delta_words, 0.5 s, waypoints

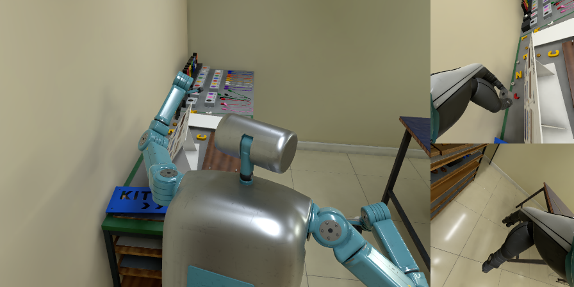R 527 919 883, -4 99 -11, 33 12 94, 96, tips 15 -12 123, 21 106 124, 4 106 125. L -170 672 1402, -1 100 0, 58 1 -82, 10, tips 15 -29 124, 15 -63 125, 7 -45 63. Base. Camera 1820, 1 50 86, 100 -2 0

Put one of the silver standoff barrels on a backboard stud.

R down 1 tipaway 0t500500500 L right 96 down 39 near 17 tipaway 0 close 10t502483495i502515495m500500500 B500500500
